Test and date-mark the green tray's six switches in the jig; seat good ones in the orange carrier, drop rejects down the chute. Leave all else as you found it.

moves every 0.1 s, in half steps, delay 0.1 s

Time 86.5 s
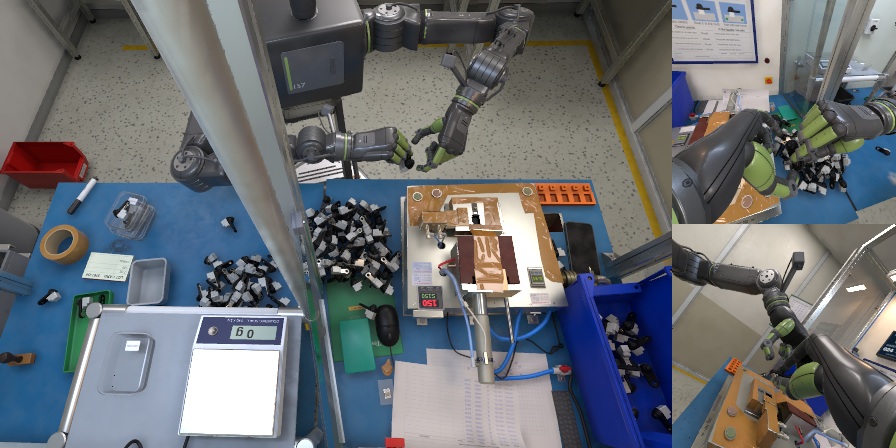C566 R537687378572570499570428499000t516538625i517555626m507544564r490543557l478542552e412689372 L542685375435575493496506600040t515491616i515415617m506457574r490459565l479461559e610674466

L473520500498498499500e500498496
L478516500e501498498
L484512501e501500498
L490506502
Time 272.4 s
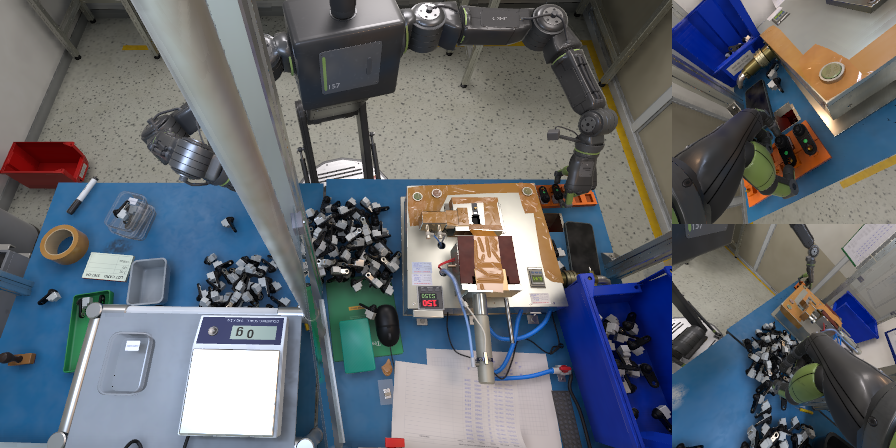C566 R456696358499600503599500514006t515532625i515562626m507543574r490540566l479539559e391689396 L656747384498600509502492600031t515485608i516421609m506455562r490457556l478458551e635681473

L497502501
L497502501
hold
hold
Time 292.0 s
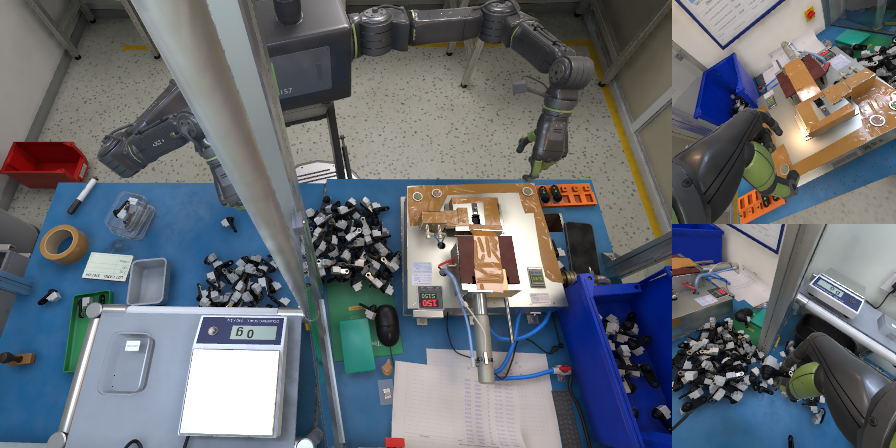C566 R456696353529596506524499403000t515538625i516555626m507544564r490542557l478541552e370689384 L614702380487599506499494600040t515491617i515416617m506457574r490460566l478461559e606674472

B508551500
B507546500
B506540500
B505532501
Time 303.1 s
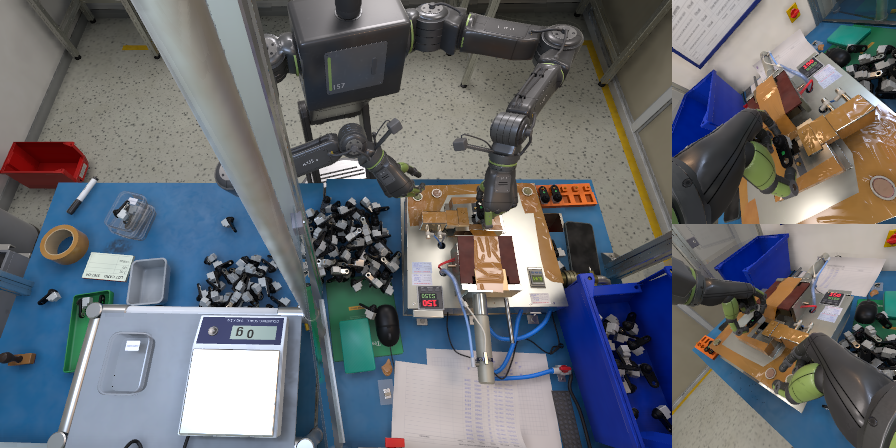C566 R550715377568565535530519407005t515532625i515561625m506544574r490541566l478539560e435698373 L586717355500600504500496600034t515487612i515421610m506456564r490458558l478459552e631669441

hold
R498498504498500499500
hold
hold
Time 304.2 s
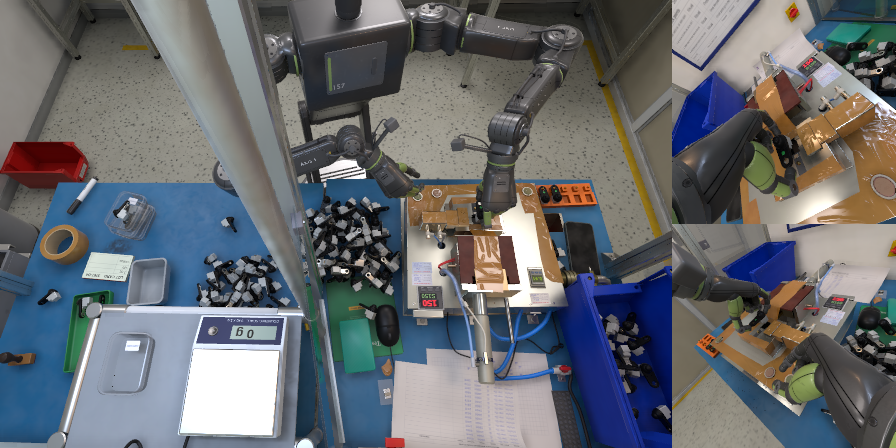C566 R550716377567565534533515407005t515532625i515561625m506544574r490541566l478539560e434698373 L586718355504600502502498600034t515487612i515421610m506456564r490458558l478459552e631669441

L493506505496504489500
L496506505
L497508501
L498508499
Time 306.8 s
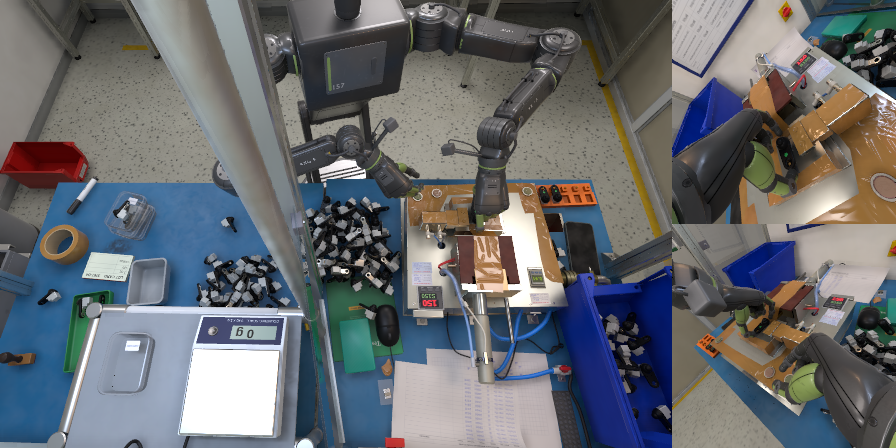C566 R549716377568565534533515407005t515532625i515561625m506544574r490541566l478539560e434698373 L585722355510600500504499600038t514489618i515417617m506456564r490458558l478459552e630671439

L504490506
L506474510t501504500e505484513
R498500504498500504500 L521474521495500502500t501500498i500499501m500500503r500500502l500500502
R498508504497498510500 L545494540492500503500t500498498m500501506r500502503l500500503
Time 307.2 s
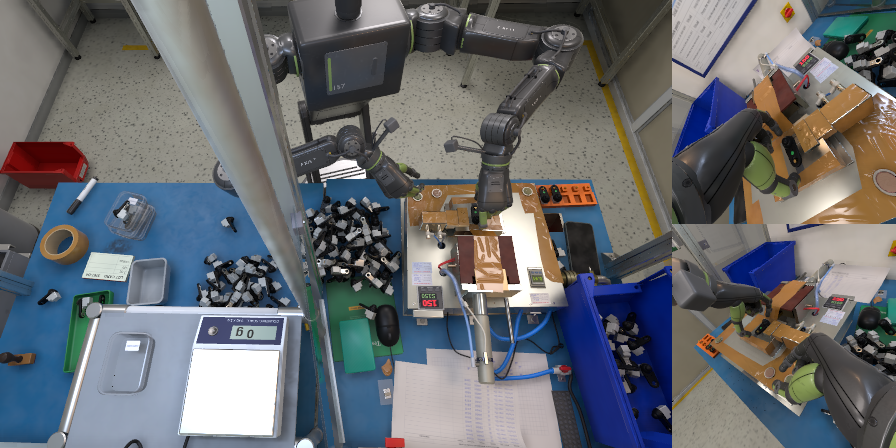C566 R550716377567566534533515407005t515532625i515561625m506544574r490541566l478539560e434698373 L587718356510600500504500600043t515494619i515417617m506456564r490458558l478459552e631669440

R502516501498496519500 L565512554489498504500m500501507r500501506l501502505
R504520502496496527500 L575518561488498505500m500500506
R504522502495496529500 L578520564488500505500m500500504r500500504l500500502
R504520502495496524500 L578520564488500505500l500500502
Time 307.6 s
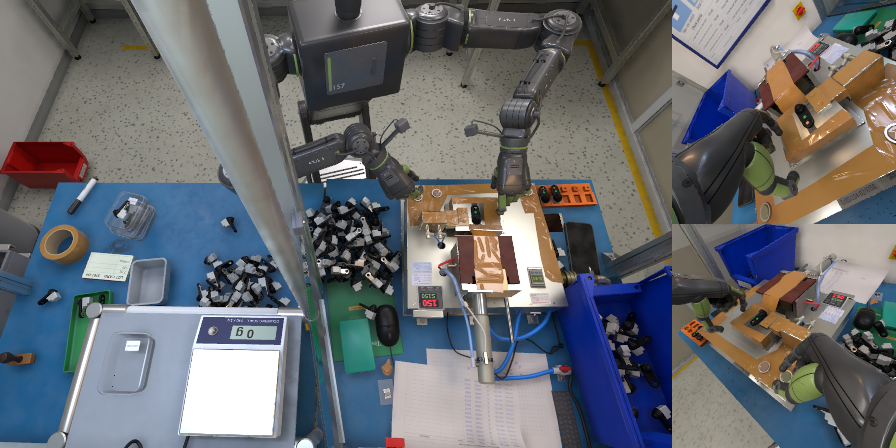C566 R550720377555576534533518407005t515532625i515561625m506544574r490541566l478539560e439695371 L601721367506599492503508600041t515492617i515415618m506457572r490460563l479461557e637673459

R499514502496496518500 L575520561490498506500m500500502r500500502
R497510501497498512500 L571518559491498505500
R497506501498498508500 L563516553491500505500
L551514545492500503500
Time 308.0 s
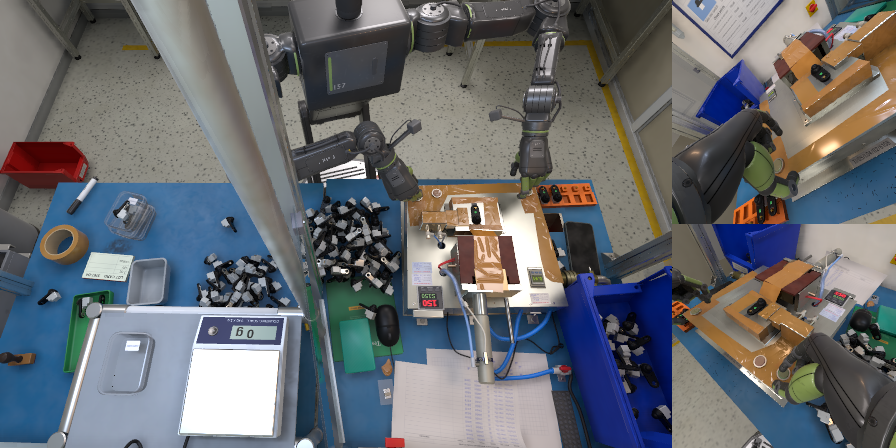C566 R550724377544583533533520408005t515532625i515561625m506544574r490541566l478539560e445691370 L620727381501599483502517599041t515492617i515415618m506457574r490460566l479460559e637679487

L542510534495500502500
L528506525496500503500
L515502514
L504500506
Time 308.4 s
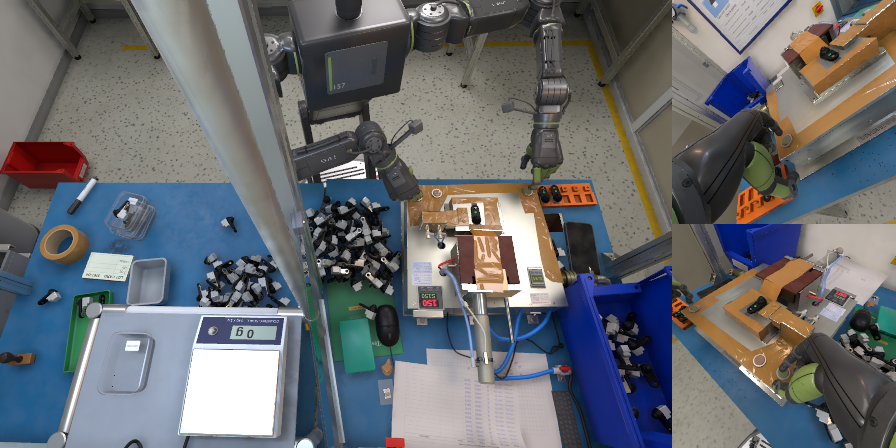C566 R550724377543584533533520408005t515532625i515561625m506544574r490541566l478539560e445691370 L627728386500598480502520598041t515492617i515415618m506457574r490460566l479460559e636679494

hold
hold
hold
R497512501 L497512501
R499526502 L497524501
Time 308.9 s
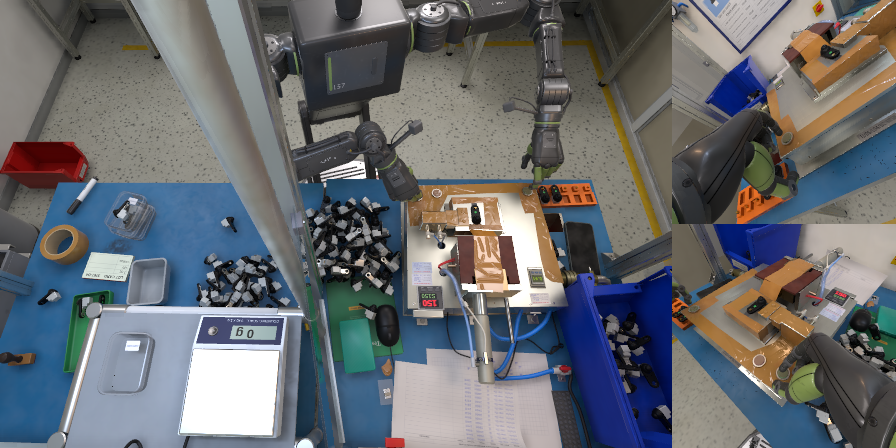C566 R550725377543584533533520408005t515532625i515561625m506544574r490541566l478539560e445692370 L627730386500598480502520598041t515492617i515415618m506457574r490460566l479460559e636679495

R497526501 L497526501
R497518501 L497518501
L496510503i500499500
hold
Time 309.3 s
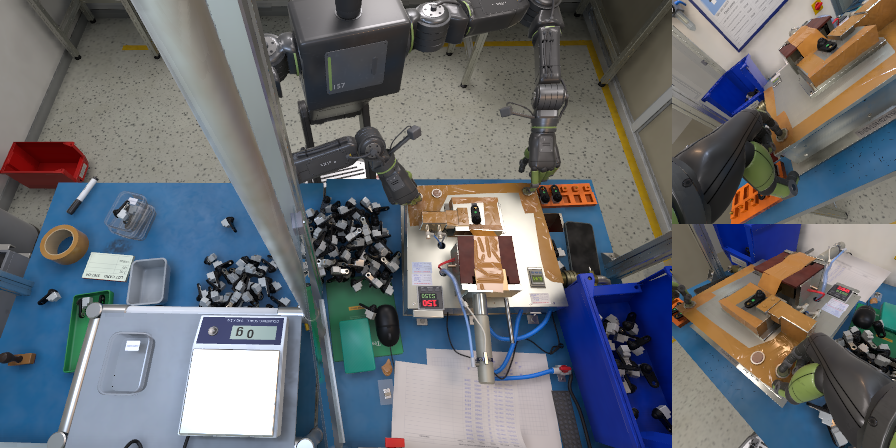C566 R550729377544584533533519408005t515532625i516560625m506544574r490541566l478539560e445694370 L627733386500598479502521598041t515492617i515416617m506457574r490460566l479460559e636679494

Ri500502501
Ri499502501
R498506504i499503501
hold
Ri499504501 Li500499502
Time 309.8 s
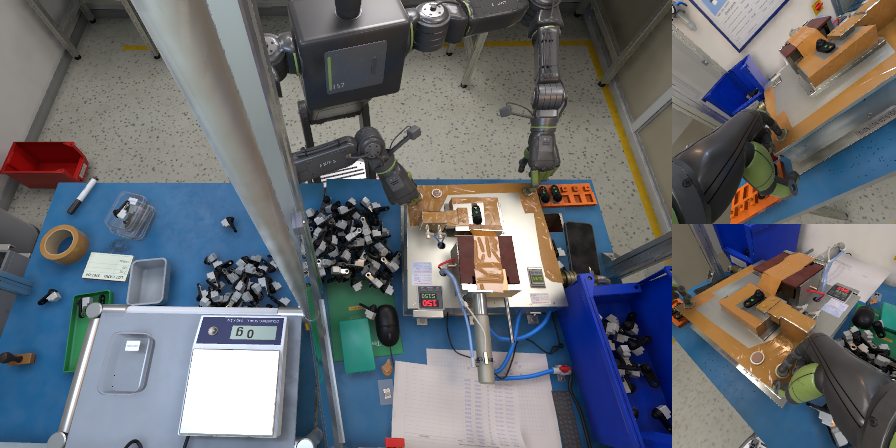C566 R550729377544584533533519407004t515532625i516560625m506544574r490541566l478539560e445694370 L627733386500598479501521598041t515492617i515415617m506457574r490460566l479460559e636679494

hold
Ri499505501
hold
hold
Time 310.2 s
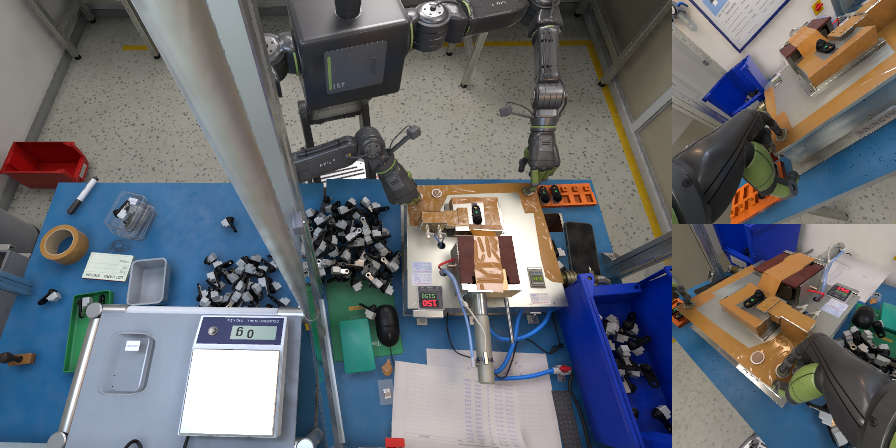C566 R550729377544584533533519407005t515532625i516560625m506544574r490541566l478539560e445694370 L627733386500598478501522598041t515492617i515415618m506457574r490460566l479460559e636679494

Ri498505502
hold
Ri498506502 Li501499501
hold
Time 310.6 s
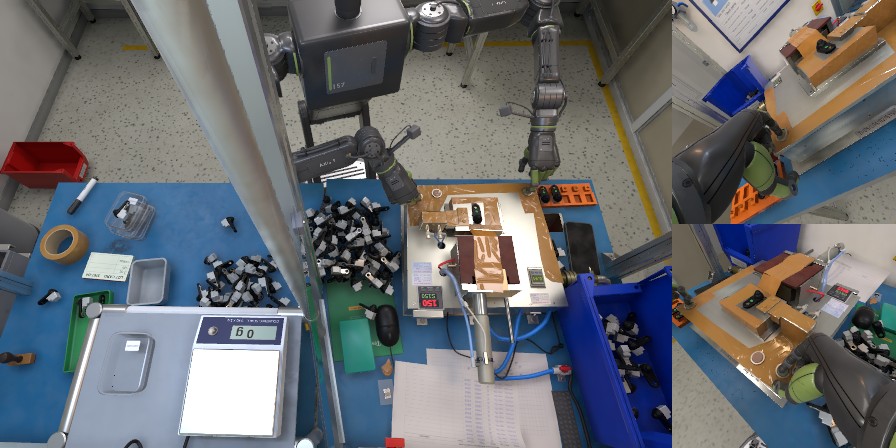C566 R550729377544584533533519407004t515532625i515560626m506544574r490541566l478539560e445694370 L627733386500598478501522598041t515492617i515415618m506457574r490460566l479460559e636679494

Ri498507501
hold
hold
hold
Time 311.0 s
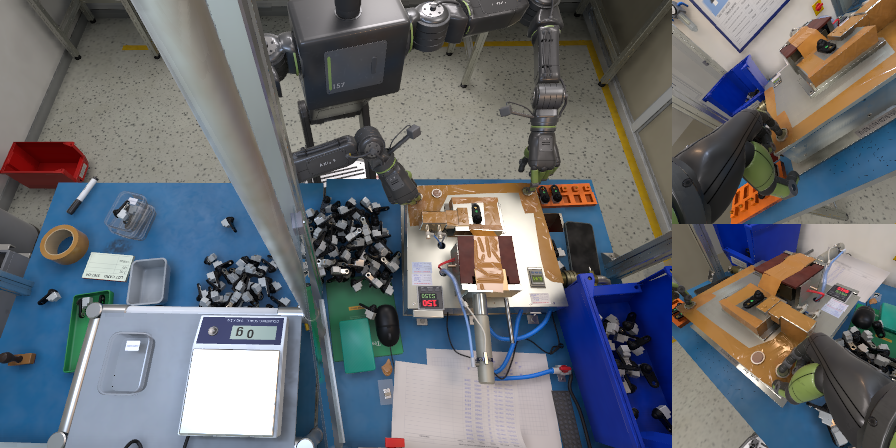C566 R550729377544584533533519407005t515532625i515560626m506544574r490541566l478539560e445694370 L627733386500598478501522598041t515492617i515415618m506457574r490460566l479460559e636679494

Ri498508501
Ri498508500
hold
R497498501e501490498 L491498496
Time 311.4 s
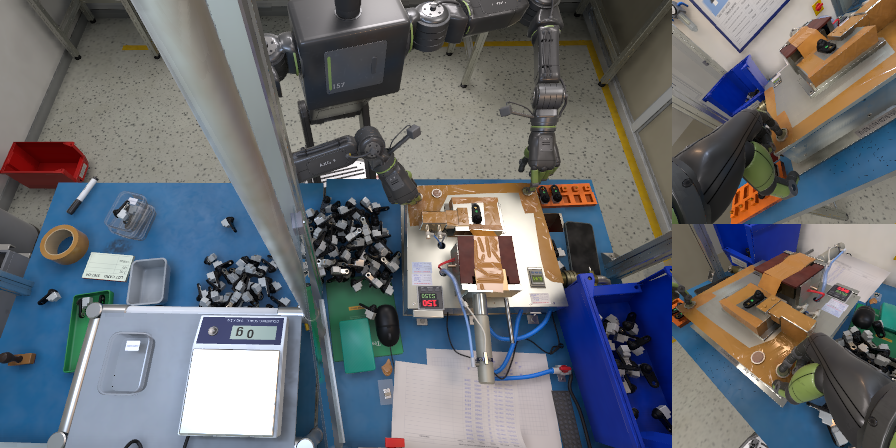C566 R550729377544584533533519407005t515532625i515561625m506544574r490541566l478539560e445694370 L627733386500598478501522598041t515492617i515415618m506457574r490460566l479460559e636679494

R497480501 L480480486507500499500
R496460498 L468456475507500499500
R493442497i500501501 L456432467507500499500i500501499
R488438497i501496500 L441428460509500500500
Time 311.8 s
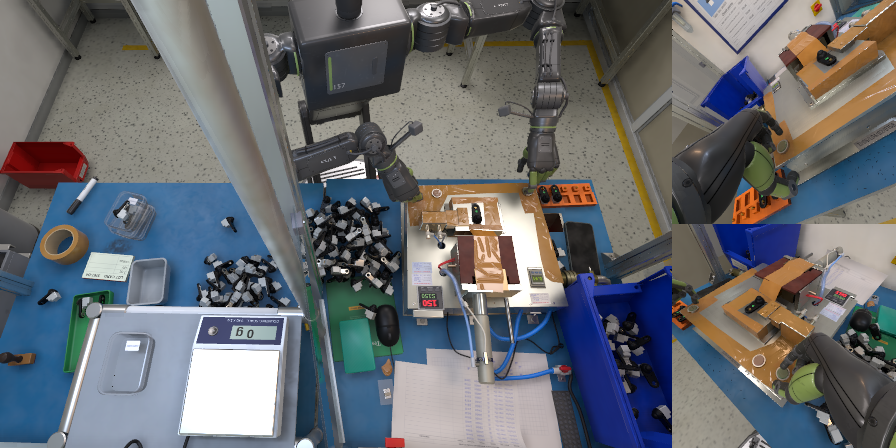C566 R550723377543584533533520408008t515532625i515568626m506544574r490541566l478539560e445691370 L623727383500598482501518598041t515492617i516414618m506457574r490460566l479460559e637679491

R487442498i501494500 L429440450512500499500
R490454497 L422462442513500500500e504474395
R493466497 L418476436513500500500e497466387
R495480497 L416484435513500500500
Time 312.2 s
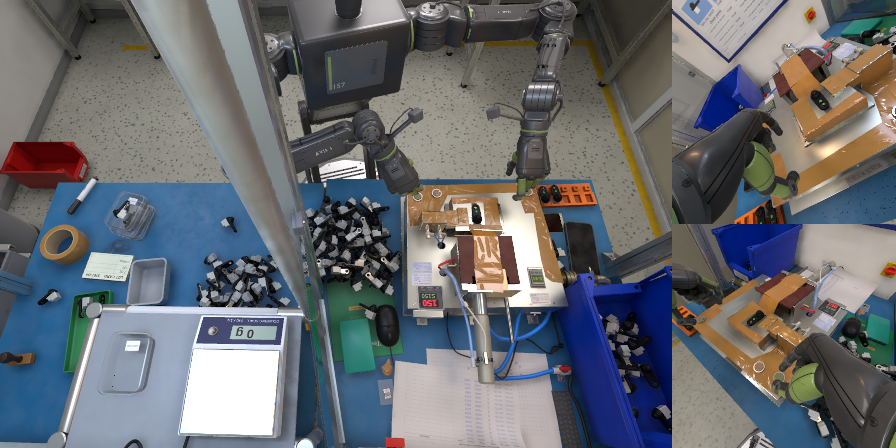C566 R548712376544584533533520408006t515532625i516562626m506544574r490541566l478539560e444685369 L607716371500600491501509600041t515492617i515415617m506457574r490460566l479460559e638676473

L415490437513500500500
L422494442511500501500
L434504452509500500500
L455516469507500499500
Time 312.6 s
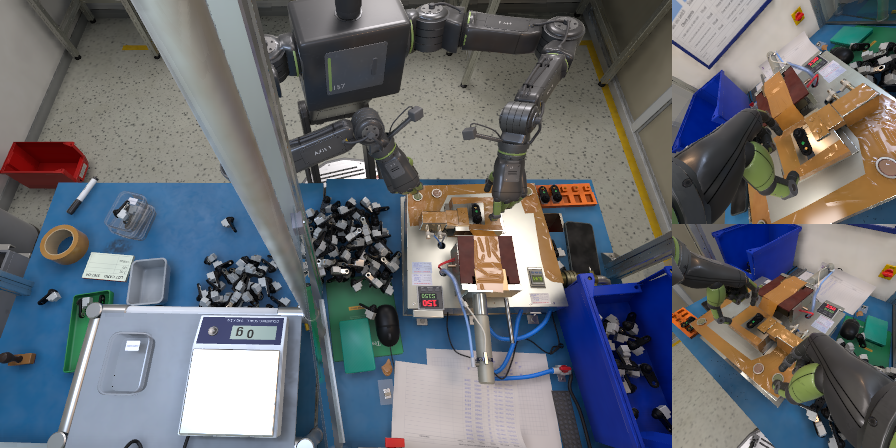C566 R548711375543584533533520408005t515532625i516562626m506544574r490541566l478539560e444683369 L590715358500600501501499600041t515492617i515415617m506457574r490460566l479460559e634670449

L478526485
L493530497
L499526502
L498516504
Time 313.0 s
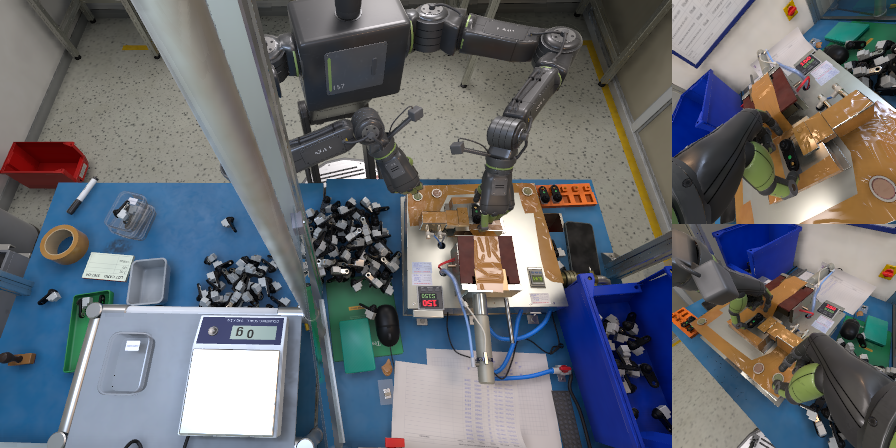C566 R548711375543584533533520408005t515532625i516562626m506544574r490541566l478539560e444683369 L586721355501600504501496600041t515492617i515415617m506457574r490460566l479460559e631671440

L498508504
R497498501 Li499499501
hold
Lt501499500
L499506502i500498501
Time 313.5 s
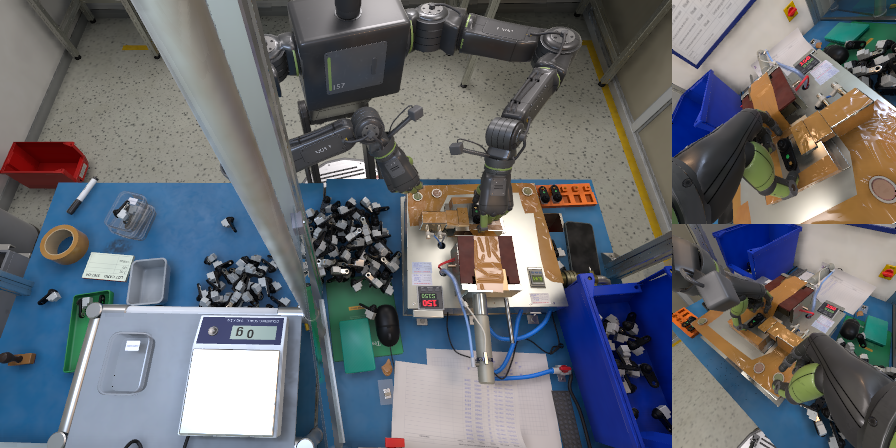C566 R548711376544584533533520408005t515532625i516562626m506544574r490541566l478539560e444683369 L586722355500600502501498600040t514492617i515416617m506457574r490460566l479460559e631671441

hold
R500498500 Li500497501
hold
hold
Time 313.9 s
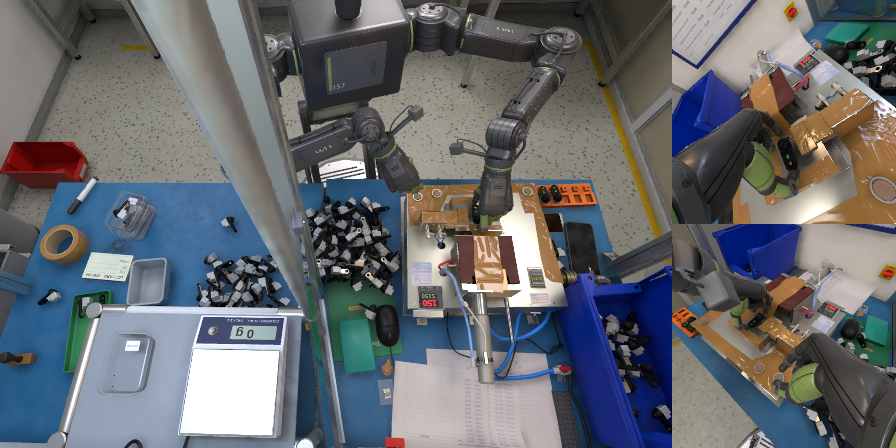C566 R548711375543584533533520408005t515532625i516562626m506544574r490541566l478539560e444683369 L586722355500600502501498600040t515491617i515417617m506457574r490460566l479460559e631672441

Li500496501
hold
R496494500 Lt500497496i500502493
R490478497498496499500 L501508503t500495493i500503493
R480460495497490501500e484472501 L503506504i501504493
R459462489494482504500 L501502503t499502502i501505495
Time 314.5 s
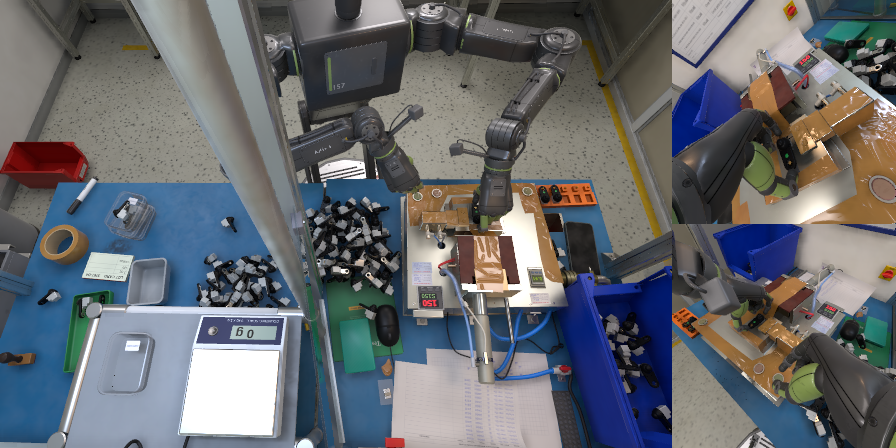C566 R547709375543584533534519408005t515532625i516562626m506544574r490541566l478539560e444683369 L586723355500600503501497600037t515489613i515419612m506457574r490460566l479460559e631672441

R439476484488474505500 L499500502t499503504i501505497
R430486479488468505500 L497500501i500505498
R428488478488466505500 L499506502i501505500
R430490479488466505500 L501508503i500505500
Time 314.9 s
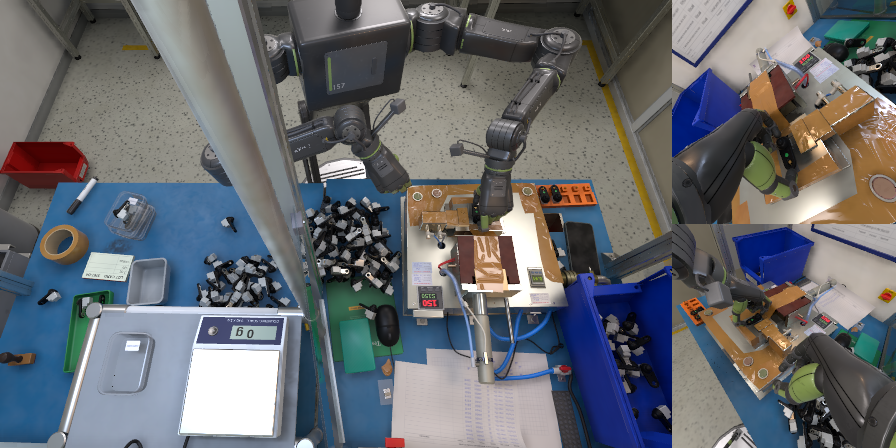C566 R534703371532588535552514416005t515532625i516562626m506544574r490541566l478539560e429679372 L586723355501600503501497600034t514490614i516425607m506457574r490460566l479460559e631672441

R432492480488466505500 Li501505500
R432492480488464507500 L500502504t501496499i500501500
R430492479486464506500 L500496504t501492498i501503499m500500498r500500498l500500499
R430490479486466506500 L500488504t501488498i501506498m500500497r500500497l500500497
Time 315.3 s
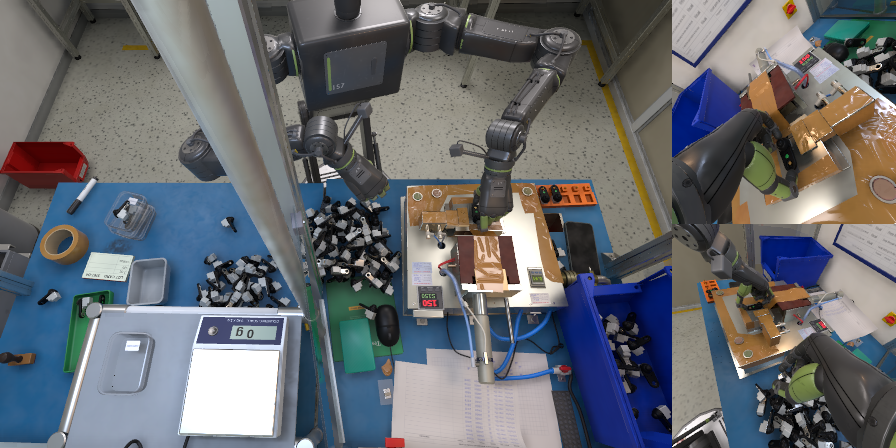C566 R520702367521592534570511429005t515532625i516562626m506544574r490541566l478539560e420680375 L586723355501600503501497600034t515490614i517427608m506457574r490460566l479460559e631672440

R429490481488466507500 L500480504m500500497l501500497
R430490484488466505500e464496520 L500476504t501493497m500500497r500500497e499484502
R430490484488466505500 L499476502t501493497i501507498m500500497r500500497l501499498
R429490481488466507500 L499472502t500492497m500500497l500500498
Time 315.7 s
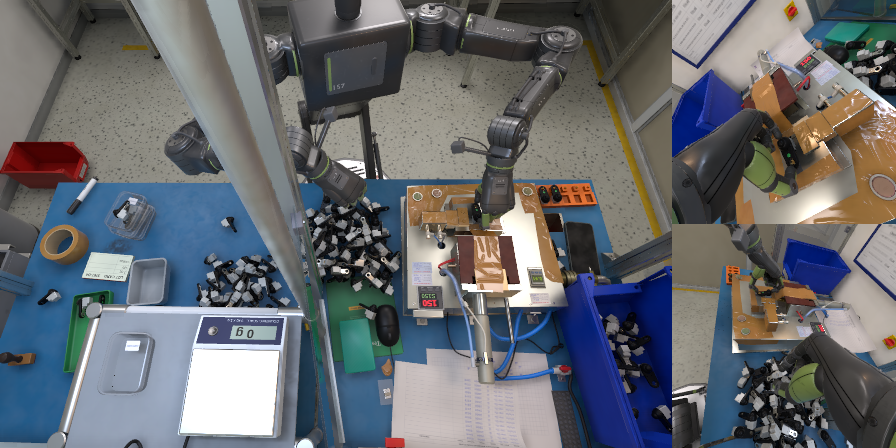C566 R502700362508595529587508451005t515532625i516562626m506544574r490541566l478539560e409680382 L586719355501600503501497600029t515486612i517427607m506456571r490460562l479460556e631669441

R429492481488464507500 L499470502m500500497r500500497l500500498
R431492482488466507500 L499476502i501507498m500500497l500500498
R429492481488466507500 L499488502t500492498m500500497r500499497l500499498
R431492482488466507500
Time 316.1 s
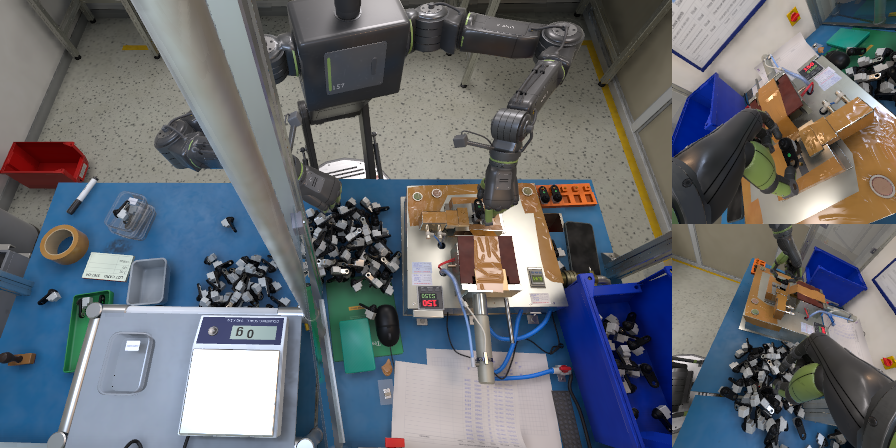C566 R488698358498598522595508471005t515532625i516562626m506544574r490541566l478539560e405680384 L586714355501600503501497600029t515486612i517428607m506456567r490460559l479460554e631668441

R431492482488466507500 Lm500500497l500499498
R433490483488466505500 Lr499499499
R436490485488468505500
R444494488490472506500e489492508 Lm500499499r499499499l500499499
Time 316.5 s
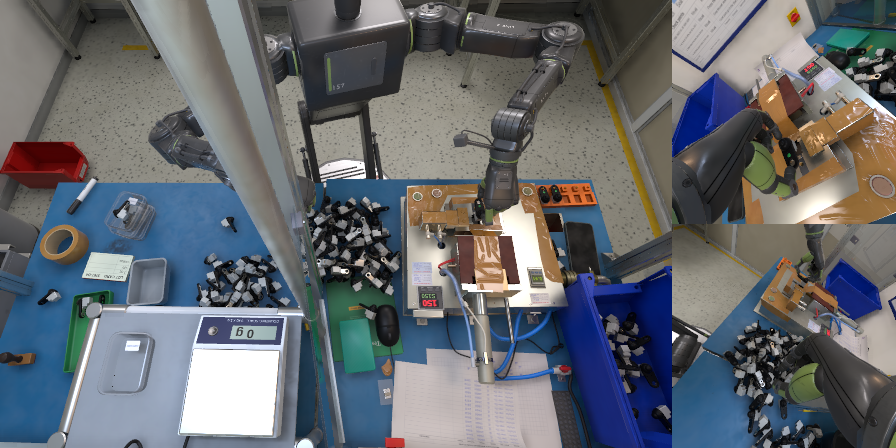C566 R473697353490599511599511496005t515532625i516562626m506544574r490541566l478539560e401680387 L586714355501600503501497600029t515486611i517428608m507456564r490459557l478459551e631668441

R453494491491478505500e493490505
R466494492494484504500e496494503
R478496496496488503500
R489496499497494501500
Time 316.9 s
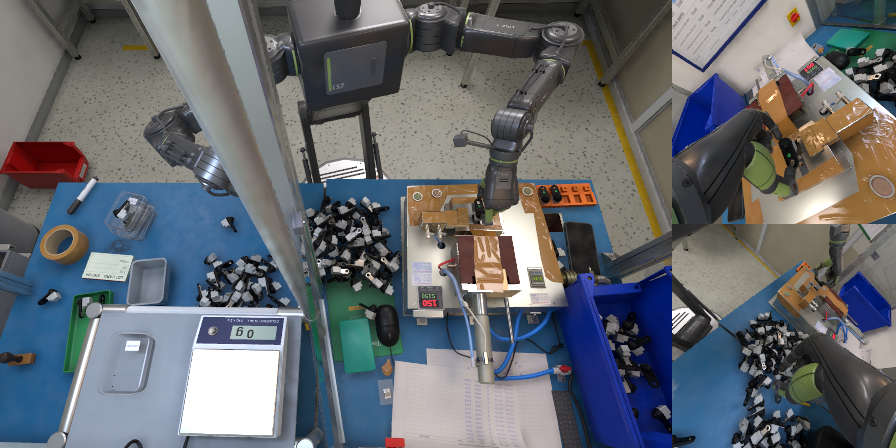C566 R461696350485599502598514513005t515532625i516562626m506544574r490541566l478539560e399679389 L586714355501600503501497600030t515486611i517428608m506455563r490458556l478458551e631668441

hold
hold
hold
hold
R503498504
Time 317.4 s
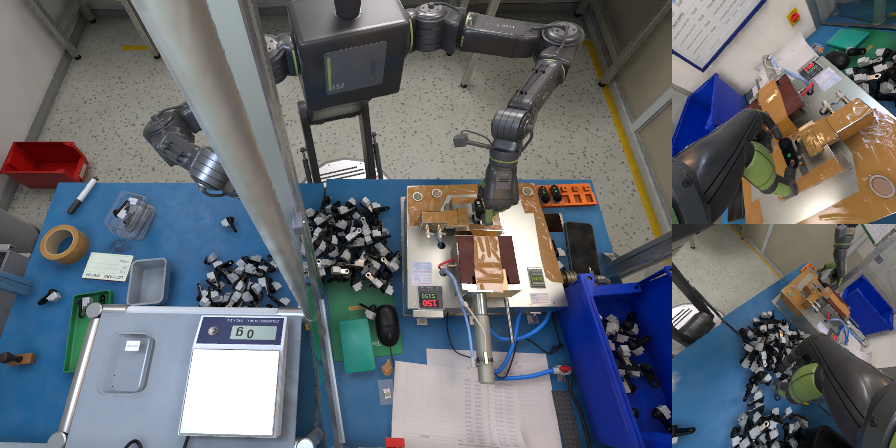C566 R461696350485599501598515514005t515532625i516562626m506544574r490541566l478539560e398679389 L586714355501600503501497600030t515486611i517428608m506455563r490458556l478458551e631668441

L501498503
hold
R501498503
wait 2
L514500503498502499500
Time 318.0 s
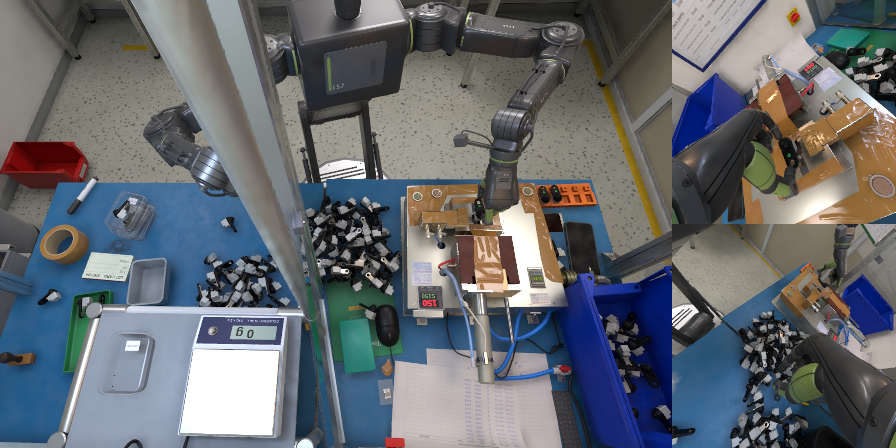C566 R461696350485599501598515514005t515532625i516562626m506544574r490541566l478539560e399679389 L586714355501600503501497600030t515486611i517428608m506455563r490458556l478458551e631668441

L528502502495504496500
L534502503494506495500
L531502504495506496500i501508497r500499499
L523506502497504496500
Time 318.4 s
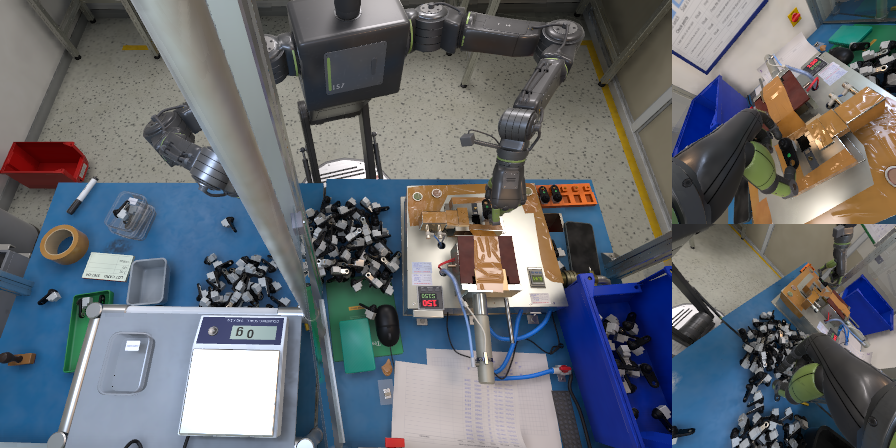C566 R461696350485599501598515514005t515532625i516562626m506544574r490541566l478539560e399679389 L592715355503600500505500600030t515486611i517428608m506455563r490458556l478458551e632669444

L513510502496502498500
L506508501
L501504503
hold
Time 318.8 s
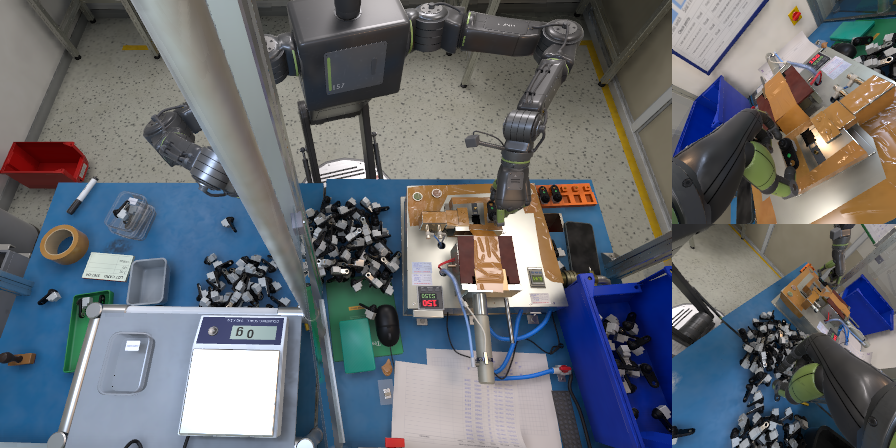C566 R461696350485599501598515514005t515532625i516562626m506544574r490541566l478539560e399679389 L595717355504600498506501600030t515487611i517428607m506455563r490457556l478458550e633670446

L499502502
hold
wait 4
L500498504t500495499i500503499
L499498506t500499500i500501500
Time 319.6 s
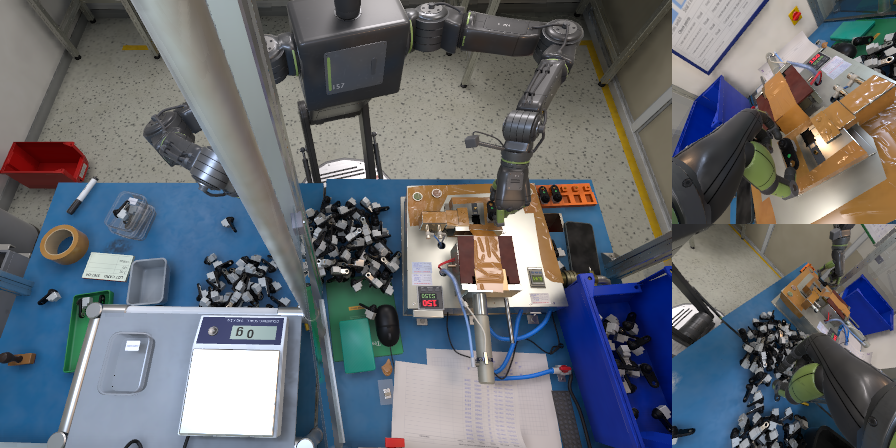C566 R461696350485599501598515514005t515532625i516562626m506544574r490541566l478539560e399679389 L595717355504600498506502600030t515487611i517429606m506455563r490457556l478458550e633671446

L500496504t500502503i500498500
L500494504t500505507i500496500
L500492504t500508511i499489508m500501503r500501502l500501501
Lt500503504i498489510m500500506r500502506l501503503
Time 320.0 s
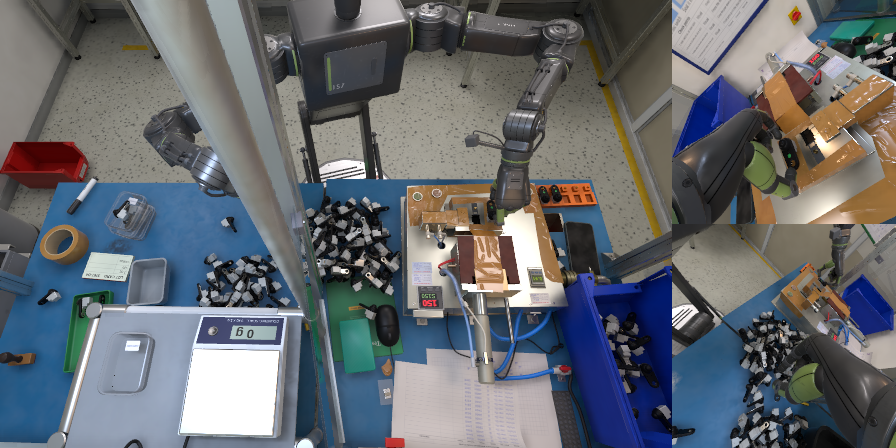C566 R461696350485599501598515514005t515532625i516562626m506544574r490541566l478539560e399679389 L595717355504600498506501600033t515489614i517427607m506455563r490457556l478458550e633670447

L499496502t499499499m500500506r500501504l500502504
Lt500497496i499497504m500500506r500503504l501502506
Lt499499497m500500505r500501505
Lt500500499m500501504l501500504
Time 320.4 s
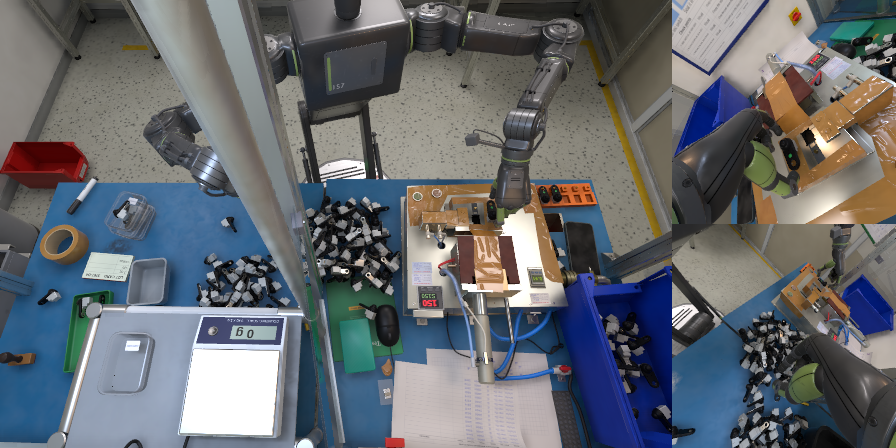C566 R461696350485599501598515514005t515532625i516562626m506544574r490541566l478539560e399679389 L595716355505600498506501600040t514491618i515416617m506456569r490459560l478460555e633670447

Lt500501499m500500503
Lr500500502l500500502
hold
Lr500500501
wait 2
L501502503499500502500
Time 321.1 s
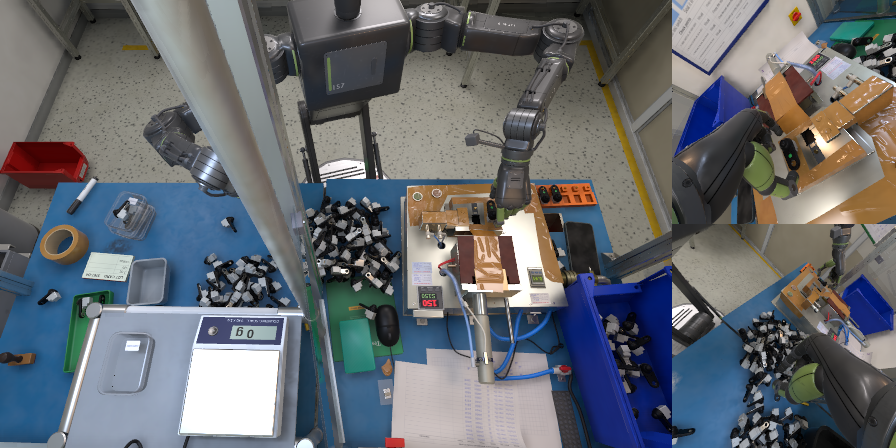C566 R461696350485599501598515514005t515532625i516562626m506544574r490541566l478539560e399679389 L595716355505600498506501600041t515492616i515416618m506456574r490460566l478461560e633670447

L500508504496498503500
L500512504496496505500
L500512504496496505500
L500510504496496505500
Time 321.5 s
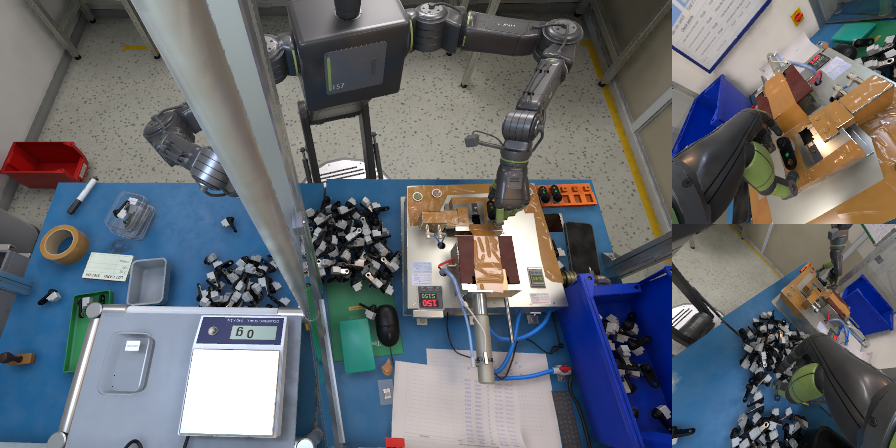C566 R461696350485599501598515514005t515532625i516562626m506544574r490541566l478539560e399679389 L595719356502600496504504600041t515492616i515416618m506456574r490460566l478461560e634671448

L498508504496498505500
L498504504
hold
hold
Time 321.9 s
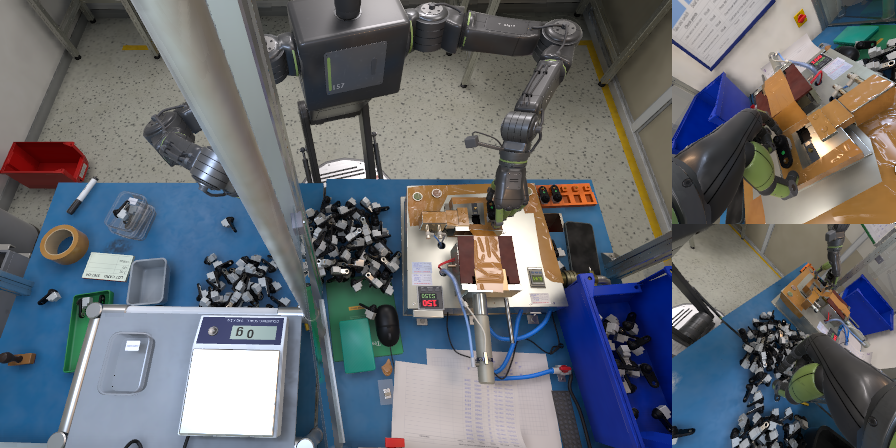C566 R461696350485599501598515514005t515532625i516562626m506544574r490541566l478539560e399679389 L594720356500600494503506600041t515492616i515416618m506456574r490460566l478461560e634673450

Lt501495493i501504493
hold
Lt501495493i501504493
Lt501497497i500501499
Lt500498502i500502501m500500499
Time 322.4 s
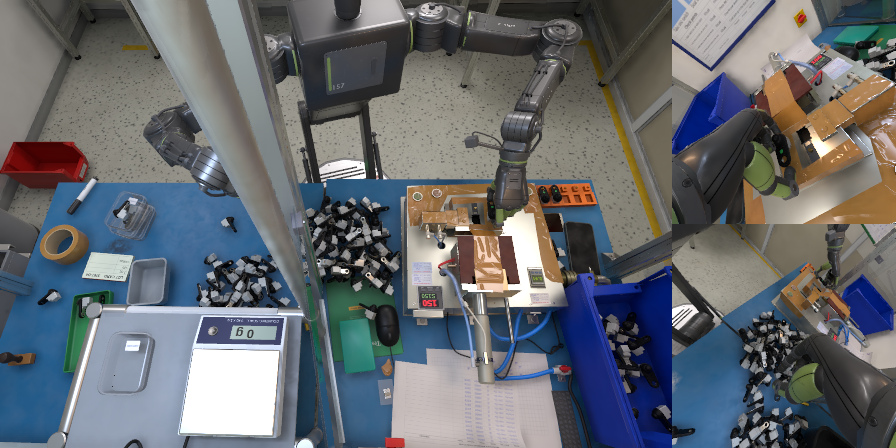C566 R461696350485599501598515514005t515532625i516562626m506544574r490541566l478539560e399679389 L594720356500600494503506600033t516486609i516420610m506456574r490460566l478461560e634673450

Lt499497502i500505501m500500497r500500497l501500497
Lt499496500i500506498
Lm500500497r500500497
Lt501499496i500500497m500500503r500500502l500500502
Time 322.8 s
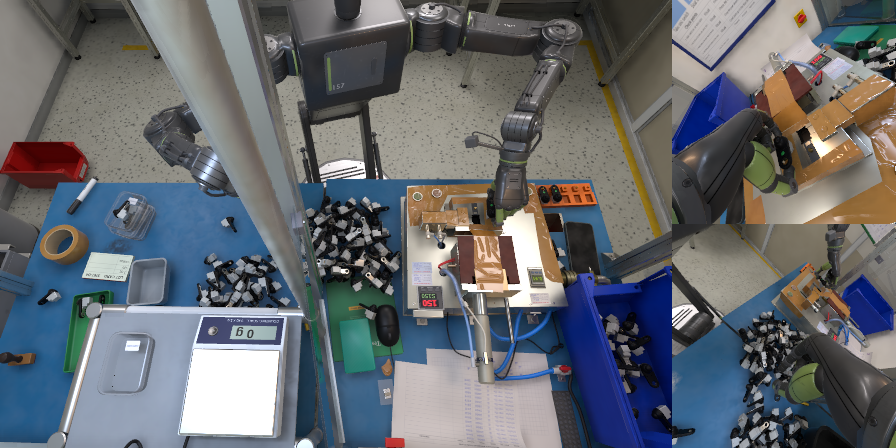C566 R461696350485599501598515514005t515532625i516562626m506544574r490541566l478539560e399679389 L594720356500600494503506600027t515483610i516424610m506456571r490460563l479461557e634673450

Lt501500497i500500498
Lt501499498i501506499
Lt501495499i501506499
Lt500498500i500499500
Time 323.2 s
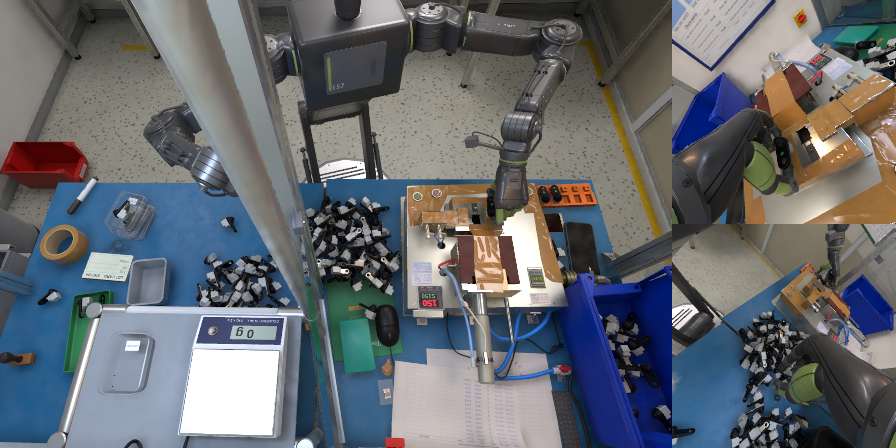C566 R461696350485599501598515514005t515532625i516562626m506544574r490541566l478539560e399679389 L594720356500600494503506600025t516481607i517428608m506456574r490460566l479461559e634673450

Lt499509508i498486509
L500498504t498512510i498486510
L501498507t499511508
L500498509t498505503
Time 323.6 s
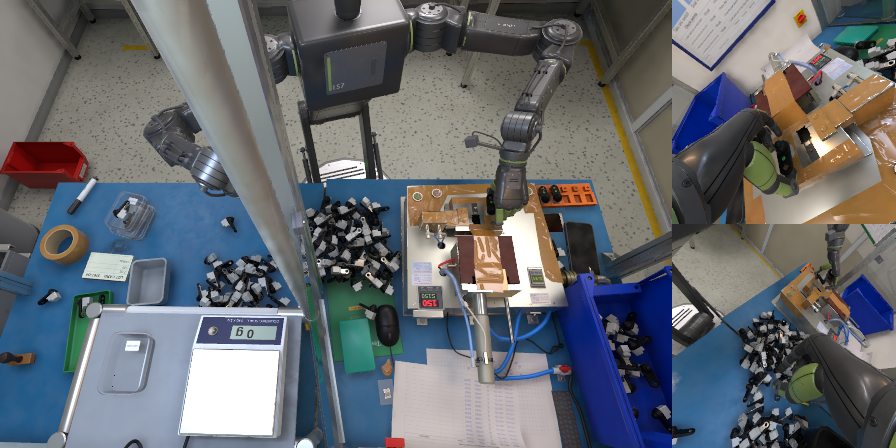C566 R461696350485599501598515514005t515532625i516562626m506544574r490541566l478539560e399679389 L594720356500600494503506600039t515490616i515415617m506456575r490460566l479461559e635673450

L500498509
L500498509t500500501
L498498508t501500500
L498498508
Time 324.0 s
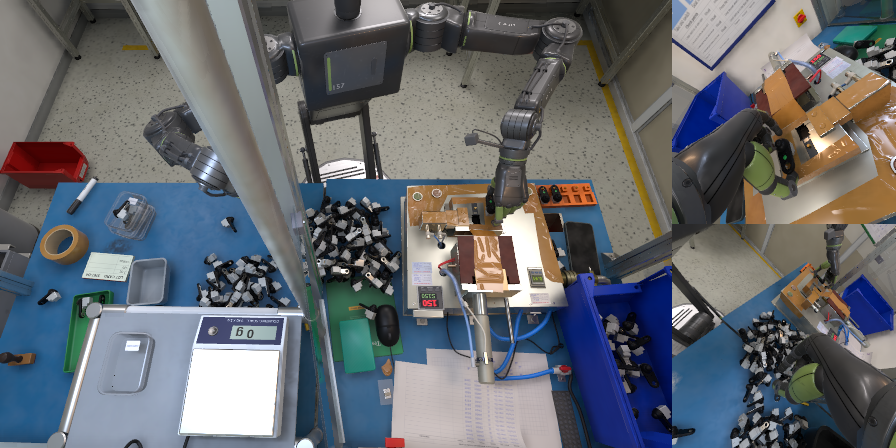C566 R461696350485599501598515514005t515532625i516562626m506544574r490541566l478539560e399679389 L595720358500600494503506600041t514491617i515415618m506456575r490460566l479461559e635673451

hold
L500496504
hold
hold
